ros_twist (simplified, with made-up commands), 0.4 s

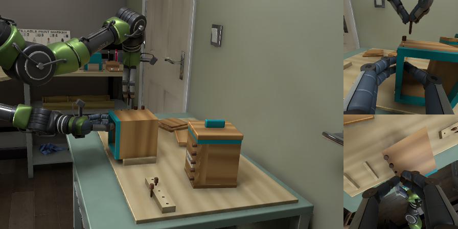R 636 88 1012, -5 -12 -99, -39 -91 14, 3, tips 0 -10 145, 12 11 146, -12 11 146. L 590 96 912, 100 8 0, 8 -100 -1, 5, tips 0 11 143, 12 -11 145, -12 -11 145. Base. Camera 312 -1055 1296, 37 89 -28, 93 -37 6

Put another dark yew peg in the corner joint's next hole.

right_twist: {linear: {x: 0.000, y: 0.013, z: -0.002}, angular: {x: 0.02, y: -0.01, z: 0.00}}
right_gripper: {position: 0.001}
right_thumb: {thumb_x: 0.000, thumb_y: 0.000, thumb_z: 0.000}
right_index: {index_x: 0.000, index_y: 0.000, index_z: 0.000}
right_middle: {middle_x: 0.000, middle_y: 0.000, middle_z: 0.000}
left_twist: {linear: {x: 0.000, y: 0.000, z: 0.000}, angular: {x: 0.00, y: 0.00, z: 0.00}}
left_gripper: {position: 0.000}
left_thumb: {thumb_x: 0.000, thumb_y: 0.000, thumb_z: 0.000}
left_index: {index_x: 0.000, index_y: 0.000, index_z: 0.000}
left_middle: {middle_x: 0.000, middle_y: 0.000, middle_z: 0.000}
cmd_vel: {linear: {x: 0.000, y: 0.000}, angular: {z: 0.000}}
